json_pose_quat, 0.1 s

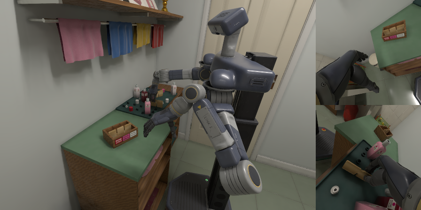R 475 -440 66, 0 0 -100, 15 99 0, 1, tips 15 37 125, 24 54 126, 7 54 125, -10 40 66, -21 39 60. L 293 293 264, 0 0 -100, -100 0 0, 96, tips 15 12 123, 21 -106 124, 4 -106 125, -13 -107 122, -28 -104 102. Base. Camera 217 838 678, 15 -88 -45, -98 -19 4
{"right": {"position": [0.475, -0.440, 0.066], "rotation": [0.002, -0.076, -0.997, 0.001], "gripper": 0.001, "thumb": [0.015, 0.037, 0.125], "index": [0.024, 0.054, 0.126], "middle": [0.007, 0.054, 0.125], "ring": [-0.010, 0.040, 0.066], "little": [-0.021, 0.039, 0.060]}, "left": {"position": [0.293, 0.293, 0.264], "rotation": [0.002, 0.707, -0.707, -0.001], "gripper": 0.096, "thumb": [0.015, 0.012, 0.123], "index": [0.021, -0.106, 0.124], "middle": [0.004, -0.106, 0.125], "ring": [-0.013, -0.107, 0.122], "little": [-0.028, -0.104, 0.102]}, "base": [0.000, 0.000, 0.000]}

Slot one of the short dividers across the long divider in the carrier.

{"right": {"position": [0.475, -0.441, 0.067], "gripper": 0.000, "thumb": [0.024, 0.089, 0.089], "index": [0.017, 0.029, 0.111], "middle": [0.004, 0.028, 0.108], "ring": [-0.010, 0.040, 0.063], "little": [-0.021, 0.039, 0.058]}}
